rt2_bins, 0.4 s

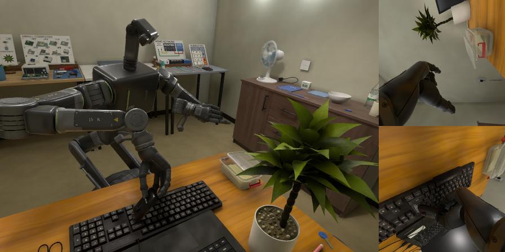R 543 -359 86, 44 -69 -57, 31 72 -62, 12, tips 15 33 124, 21 60 126, 4 60 125, -12 60 121, -27 56 110. L 554 102 165, 78 57 -24, -62 70 -35, 66, tips 15 8 124, 16 -102 125, 6 -43 74, -10 -40 66, -21 -39 60. Base. Camera 871 -685 535, -48 76 -43, 83 56 6

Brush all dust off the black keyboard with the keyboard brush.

0 162 194 128 128 128 128 255 128 128 128 128 128 128 128 128 128 128 128 128 128 128 128 128 128 128 128 128 128 80 128 128 128 128 128 128 128 128 128 128 128 128 128 128 128 128 128 128
